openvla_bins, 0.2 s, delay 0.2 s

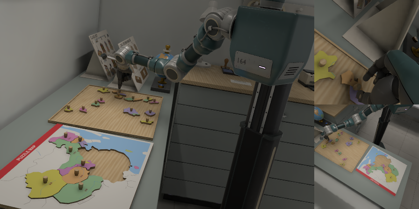R -204 -105 1712, -14 93 34, 6 -34 94, 10, tips 15 29 125, 15 65 125, 6 44 74, -10 40 66, -22 39 59. Base. Camera 564, 14 -93 -33

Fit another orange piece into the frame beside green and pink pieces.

126 135 130 128 128 128 9 128 132 127 128 125 128 128 128 128 128 128 128 128 128 128 128 128 128
